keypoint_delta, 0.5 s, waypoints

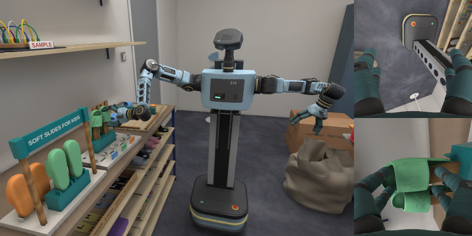R -384 410 1077, -92 19 33, 14 97 -18, 68, tips 19 -42 131, 19 42 131, -19 41 131, -19 -41 131. L 664 456 1007, -32 92 22, -92 -36 16, 112, tips 19 66 131, 19 -66 131, -19 -66 131, -19 66 131. Base. Camera 594, -1 37 93, 100 2 0

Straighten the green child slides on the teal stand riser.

R500500500504530494496469506t500509500i500490500m500491500r500509500 L500500501 B500500500
